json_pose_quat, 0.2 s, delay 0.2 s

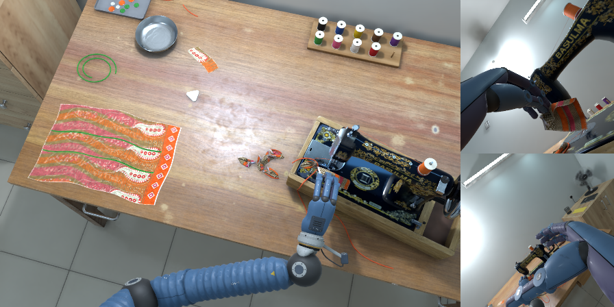R 661 -103 496, 14 99 -6, 99 -14 0, 116, tips 15 -27 139, 23 111 142, 6 111 142, -11 111 137. L 886 370 169, 65 67 -36, -27 -24 -93, 0, tips 15 -40 143, 23 -46 142, 6 -44 143, -10 -42 138. Camera 512 182 1337, 15 31 -94, 86 -50 -2
{"right": {"position": [0.661, -0.103, 0.496], "rotation": [0.450, -0.550, -0.478, -0.517], "gripper": 0.116, "thumb": [0.015, -0.027, 0.139], "index": [0.023, 0.111, 0.142], "middle": [0.006, 0.111, 0.142], "ring": [-0.011, 0.111, 0.137]}, "left": {"position": [0.886, 0.370, 0.169], "rotation": [0.526, -0.761, 0.320, -0.204], "gripper": 0.000, "thumb": [0.015, -0.040, 0.143], "index": [0.023, -0.046, 0.142], "middle": [0.006, -0.044, 0.143], "ring": [-0.010, -0.042, 0.138]}}

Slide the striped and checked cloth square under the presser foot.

{"right": {"position": [0.661, -0.102, 0.496], "rotation": [0.449, -0.550, -0.479, -0.517]}, "left": {"position": [0.889, 0.370, 0.177], "rotation": [0.528, -0.755, 0.320, -0.219], "thumb": [0.016, -0.050, 0.142], "index": [0.021, -0.040, 0.140], "middle": [0.006, -0.041, 0.141]}}
